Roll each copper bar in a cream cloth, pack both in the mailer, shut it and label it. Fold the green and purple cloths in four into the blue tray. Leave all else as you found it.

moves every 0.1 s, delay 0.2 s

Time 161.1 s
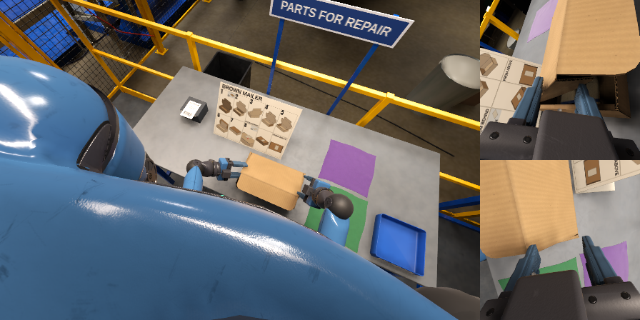C567 R565687304492586550535456583062e547645198 L506707328590542513474575439047e458647249

R474501500495505494503
R472501500494504494500
R471502500495504494500
R470503500495504495500
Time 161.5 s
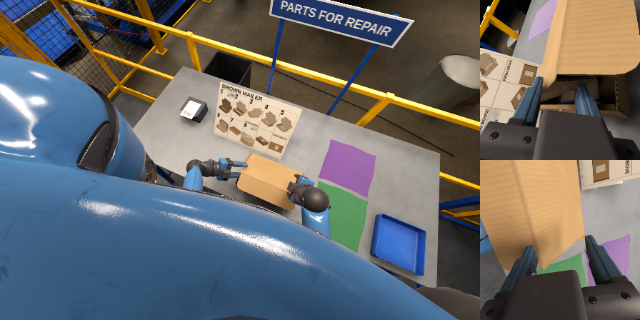C567 R554687304505590543536458583070e556646199 L506707328590542513474575439048e458647249

R470505499496503496500
R472511500498502498500
R476516500499501500505
R482515500
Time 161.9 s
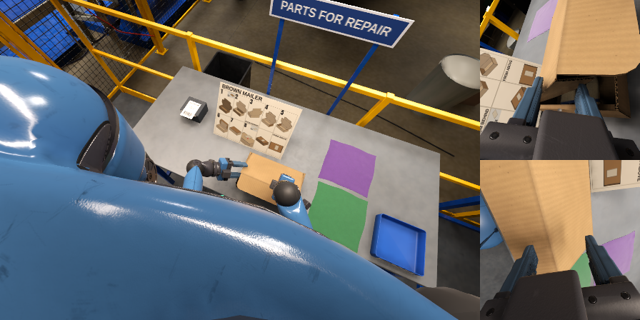C567 R541688304515592537538460584070e561648209 L506707328590543513473574439047e458647248

R488511500
R494506500
R499501500500499500497
hold
